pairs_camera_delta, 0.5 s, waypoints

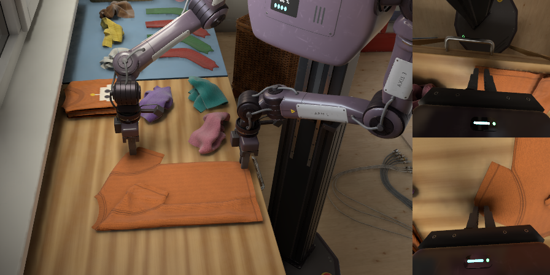R -225 34 1405, -2 76 65, 14 64 -75, 13. L 112 74 1372, -3 76 64, 13 64 -76, 12. Base. Camera 1717, 3 -76 -65

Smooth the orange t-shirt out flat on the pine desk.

R: position x=+2 y=+6 z=-3 rotation rx=+0.1 ry=-0.2 rz=+0.1 grip=-13 | L: position x=+1 y=+6 z=-4 rotation rx=+0.1 ry=+0.1 rz=-0.1 grip=-12
